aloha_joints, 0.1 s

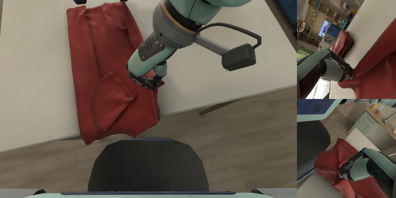R joints 138 58 -96 129 142 -51 -1, 344 -7 112, -8 -17 -98, -21 97 -15, 0, tips 12 31 105, 18 42 105, 4 41 105. L joints 129 59 -117 93 -47 18 132, 653 76 62, 26 -10 -96, -35 92 -19, 0, tips 12 -32 105, 18 -43 106, 4 -43 106. Torso joints 95. Base. Head 0 54. Camera 236 0 374, 27 0 -96, 0 -100 0
[2.244, 1.028, -2.042, 1.625, -0.813, 0.317, 2.306, 0.00, 0.012, -0.032, 0.105, 0.018, -0.043, 0.106, 0.004, -0.043, 0.106, 2.401, 1.011, -1.670, 2.251, 2.470, -0.897, -0.021, 0.00, 0.012, 0.031, 0.105, 0.018, 0.042, 0.105, 0.004, 0.041, 0.105, 0.095, 0.000, 0.000, 0.000, -0.002, 0.941]

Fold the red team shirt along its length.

[2.229, 1.063, -2.023, 1.640, -0.810, 0.324, 2.280, 0.00, 0.020, -0.075, 0.076, 0.014, -0.015, 0.088, 0.004, -0.028, 0.096, 2.421, 0.958, -1.666, 2.219, 2.485, -0.902, 0.016, 0.00, 0.019, 0.075, 0.076, 0.014, 0.014, 0.088, 0.004, 0.027, 0.097, 0.095, 0.000, 0.000, 0.000, -0.002, 0.940]
